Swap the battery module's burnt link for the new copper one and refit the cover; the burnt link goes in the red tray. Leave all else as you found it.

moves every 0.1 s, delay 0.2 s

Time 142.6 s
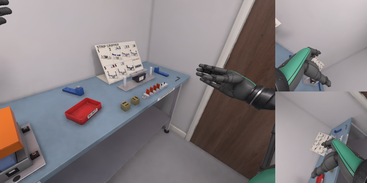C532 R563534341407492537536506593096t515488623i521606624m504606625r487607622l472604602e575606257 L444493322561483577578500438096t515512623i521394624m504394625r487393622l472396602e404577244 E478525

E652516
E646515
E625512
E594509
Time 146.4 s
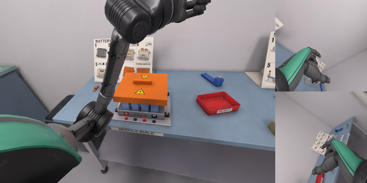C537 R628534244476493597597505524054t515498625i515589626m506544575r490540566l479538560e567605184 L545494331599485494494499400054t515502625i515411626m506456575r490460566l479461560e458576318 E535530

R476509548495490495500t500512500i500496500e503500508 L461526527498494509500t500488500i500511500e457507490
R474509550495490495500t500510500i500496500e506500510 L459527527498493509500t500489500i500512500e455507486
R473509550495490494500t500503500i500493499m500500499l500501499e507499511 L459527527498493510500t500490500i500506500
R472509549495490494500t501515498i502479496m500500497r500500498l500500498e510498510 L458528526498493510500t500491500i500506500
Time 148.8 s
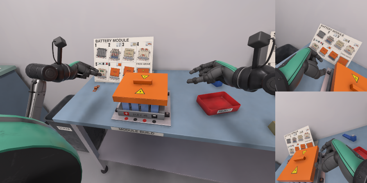C537 R545557346422549539542494591029t515516625i515578625m506544574r490540566l479539560e587582234 L448560374570558541551500414015t515475625i515433625m506456574r490460566l478461559e411593274 E535530

R457506535495491495500e482464538
R460506532496492495500e472473535
R464505528497493496500e471475530
R473503521498495497500e479475521
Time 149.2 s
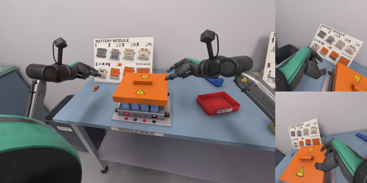C537 R525561362422558523527498596029t515516625i515578625m506544574r490540566l479539560e585566249 L447561374569559541551500414015t515475625i515433625m506456574r490460566l478461559e411593274 E535530

R482501513499497498500e488479514
R492499506e495488507
R498499502
hold
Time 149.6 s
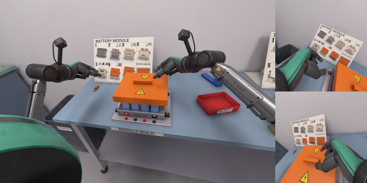C537 R515563369423562516520500598029t515516625i515578625m506544574r490540566l479539560e576557258 L447561375569559542551500414015t515475625i515433625m506456574r490460566l478461559e411593274 E535530

R500500500500500500500
hold
Rt500502500
R497502500t500506500i500495500
R492506500t500506500e501495502
R485511501499499500500t500505500i500495500e499493503
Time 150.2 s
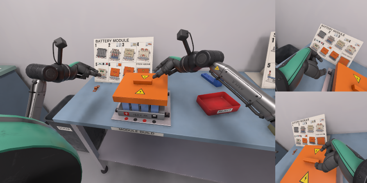C537 R515563369423562516520500598029t515517625i515578625m506544574r490540566l479539560e575556259 L447561375569559541551500414015t515475625i515433625m506456574r490460566l478461559e411593274 E535530

R481515501t500505500i500495500e496493504
R482518500499499500500t500505500i500495500e495496503
R488517500t500505500i500495500e498495502
R494515500t500505500i500495500e500496501
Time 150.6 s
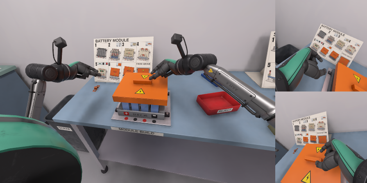C537 R510567369423562515519501598019t515523625i515572625m506544574r490540566l479539560e574554260 L447561374569559541551500414015t515475625i515433625m506456574r490460566l478461559e411593274 E535530

R497511500t500505500i500495500e501497501
R499507500t500505500i500495500
Rt500505500i500495500
Rt499500500i500495500
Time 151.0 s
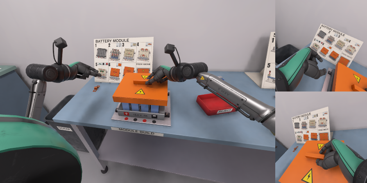C537 R506573369423562514519501598011t515529625i515566626m506544574r490540566l479539560e574552260 L447561375569559541551500414015t515475625i515433625m506456574r490460566l478461559e411593274 E535530

Ri500494500
Rt500508498i501494498r500500499
Rt501520494i502485494m500500497r500500497l500501498
Rt502529489i504477490l500500497
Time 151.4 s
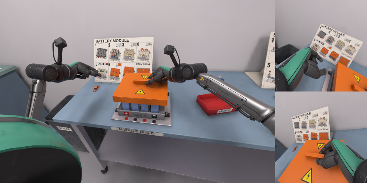C537 R506574369423562514519501598007t515530625i515561626m506544574r490540566l479539560e574552260 L447561375569559542551500414015t515475625i515433625m506456574r490460566l478461559e411593274 E535530

Rt503530488i505476489m500500497r500500497l501500497
Ri505475489m500500497r500500497l501501498
Rm500500497r500500497l500501498
Rm500500497r500500497l500500498
R500501500m500500497r500500497l500500498
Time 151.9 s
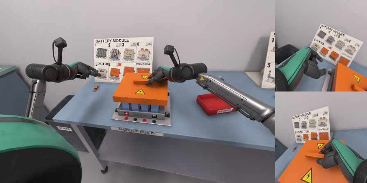C537 R506574369423563514519500598004t515533625i516559625m506544570r490540562l480540556e574552260 L447561375569559542551500414015t515475625i515433625m506456574r490460566l478461559e411593274 E535530

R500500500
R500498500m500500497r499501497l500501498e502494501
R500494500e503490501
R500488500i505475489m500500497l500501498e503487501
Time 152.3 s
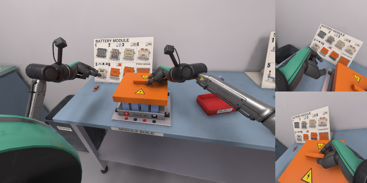C537 R506574369423562514519501598004t515533625i516560625m506544567r491540559l479540553e574552260 L447561375569559542551500414015t515475625i515433625m506456574r490460566l478461559e411593274 E535530

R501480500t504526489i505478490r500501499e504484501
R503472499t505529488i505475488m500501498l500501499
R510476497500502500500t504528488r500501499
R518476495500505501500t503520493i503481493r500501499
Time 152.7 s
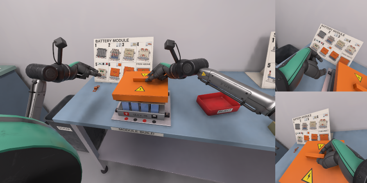C537 R506569369423562514519501598004t515533624i515560625m506544564r490541557l479541551e575547261 L447561374569559541551500414015t515475625i515433625m506456574r490460566l478461559e411593273 E535530

R532480492500508500500t504523492i504479492r500501499
R544486489500509500500t503525490i504477490r500501499
R552492488500510500500t504528488i505474488 L501499499
R556496487500511500500t503527489i501473488
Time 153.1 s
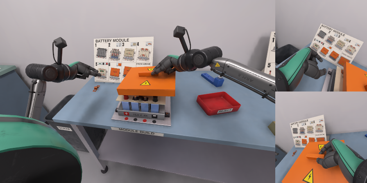C537 R513561368424562519525501597005t515534624i516561625m506545563r490542556l478542551e582542258 L447561374569559541551500414015t515475625i515433625m506456574r490460566l478461559e411593273 E535530

R558498487500511500500t507526489i498473487
R559499486499511500500t511526489i503474488
R558499486499510500500
R558500486500510500500
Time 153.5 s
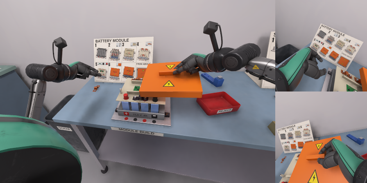C537 R538559363428562532541501591004t512535624i517561626m506545563r490543556l478542551e596540248 L448561374569559541551500414015t515475625i515433625m506456574r490460566l478461559e411593274 E535530

R558500486500510500500
R558500487500511501500
R558498487500511500500
R558499487500511500500
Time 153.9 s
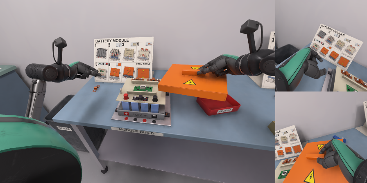C537 R562559358434562542554501584004t515535624i516561626m506545563r490543556l478542551e605540237 L448561374569559541551500414015t515475625i515433625m506456574r490460566l478461559e411593274 E535530

R558499486500511500500
R558500487500511500500
R558499487500511500500e509496480
R558499487500511500500
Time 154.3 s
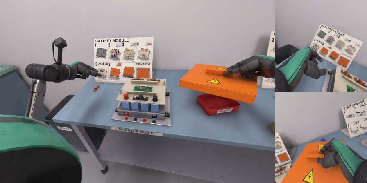C537 R583559354440562551565501576004t516535624i516561626m506545563r490543556l478542551e611541227 L448561374569559541551500414015t515475625i515433625m506456574r490460566l478461559e411593274 E535530

R558499487500511500500
R558499487500511500500
R559499487500511500500
R558499487500511500500
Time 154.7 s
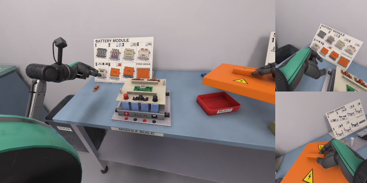C537 R610559349450562560577501564004t516535624i516561626m506545563r490543556l478542551e614540220 L448561374569559541551500414015t515475625i515433625m506456574r490460566l478461559e411593274 E535530

R556499487500510500500
R552499488500510500500
R541499490500508500500
R527499494500506500500
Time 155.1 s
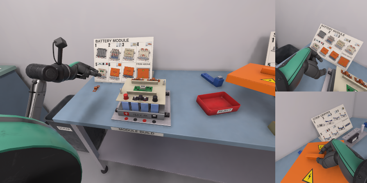C537 R630559345457562566585502553004t516534624i516561626m506545563r490543556l478542551e616540216 L448561374569559541551500414015t515475625i515433625m506456574r490460566l478461559e411593274 E535530

R513499497
R504499499t505526489
hold
hold
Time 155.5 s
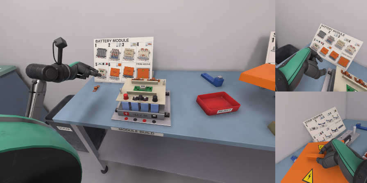C537 R643559343463562569589502546004t516535624i516561626m506545563r490543556l478542551e616540216 L448561374569559541551500414015t515475625i515433625m506456574r490460566l478461559e411593274 E535530

Rt504524491i504476490 L505500497500503502500
Rt503520493i503479492 L512501494500506504500
Rt503517494i503481493 L521503489500509508500
Rt503516495i503484494 L528504486499512510500
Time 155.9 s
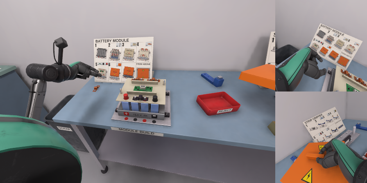C537 R643559343463562569589502546004t517534624i516561626m506545563r490543556l478542551e616540216 L449561374569560540549501413015t515475625i515433625m506456574r490460566l478461559e411593274 E535530

Rt502515496i502485495 L533504484499515512500
Rt502514496i502486495 L535504483499516513500
Rt502513496 L535505483499516513500
Ri502487496 L535505483499515513500
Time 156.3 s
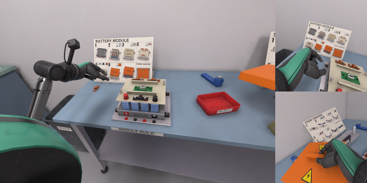C537 R643559343463562569589502546005t517533625i515561626m506545563r490543556l478542551e616540216 L460563368566570527533506406015t515475625i515433625m506456574r490460566l478461559e408590275 E535530

L535505482500516513500
Rt501512496i502488496 L536505482500516512500
R500499500501500500500 L536507482499515512500
L536509483499514511500
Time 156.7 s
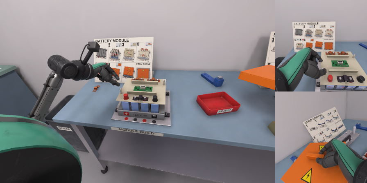C537 R643559343463562569589502546005t517534625i515561626m506545563r490543556l478542551e616540216 L474566360556582514510509401015t515475625i515433625m506456574r490460566l478461559e404584281 E535530

L535511482499513511500
L533512483499512509500
L526510486500509507500e496478518
L518507491500506504500
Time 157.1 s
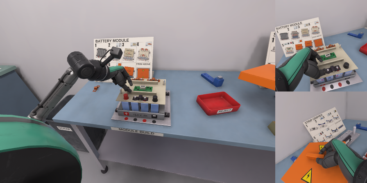C537 R643559343463562570589501546005t517533625i516561626m506545563r490543556l478542551e616540216 L488570353543590503490508401015t515475625i515433625m506456574r490460566l478461559e402576289 E535530

L509503495500503502500
hold
hold
hold
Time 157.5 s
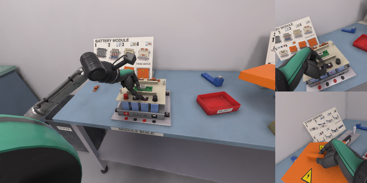C537 R643559343463562570589501546005t517533625i516561626m506545563r490543556l478542551e616540216 L494573350538592500482507402015t515475625i515433625m506456574r490460566l478461559e401569295 E535530

Rt500511497
hold
L501499500
hold
hold
